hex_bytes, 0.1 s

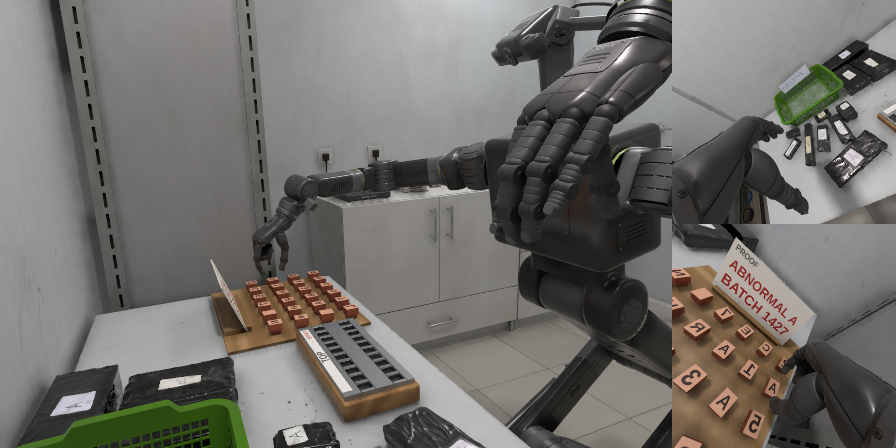R -186 351 1107, 0 100 0, -89 0 -46, 24, tips 15 20 124, 15 73 125, 6 43 74, -10 40 66, -22 39 59. L 184 80 365, 0 100 0, 92 0 38, 96, tips 15 12 123, 21 -106 124, 4 -106 125, -13 -107 122, -28 -104 102. Base. Camera 415, -1 21 98, 100 5 0

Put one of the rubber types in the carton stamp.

7FA7FD801800800800C168008008008008008008008008008008008008008008008028087FA800800800000800800800800800800800800800800800800800800800800800800
